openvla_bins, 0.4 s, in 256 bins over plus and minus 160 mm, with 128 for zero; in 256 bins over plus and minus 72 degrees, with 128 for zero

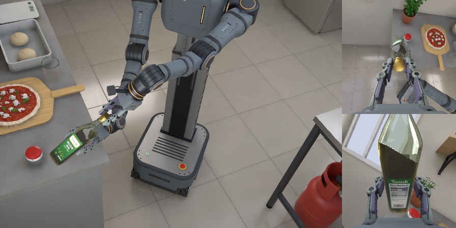R -348 105 1395, -54 32 -78, -58 -82 6, 61. L -219 8 1306, -70 53 47, -36 -84 41, 31. Camera 1337, 10 -65 -75

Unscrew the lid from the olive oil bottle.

128 128 128 128 128 127 122 149 117 117 128 128 128 0
